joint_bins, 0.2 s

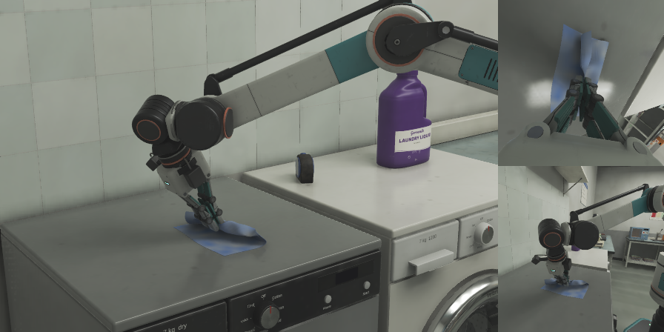R joints 8 73 114 -22 106 34, 793 -195 40, -33 -33 -89, -63 -63 46, 2. Torso joints 147. Camera 479 1189 552, 16 -95 -27, -99 -16 -1

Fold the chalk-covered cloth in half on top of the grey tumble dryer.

124 141 120 117 137 128 11 128
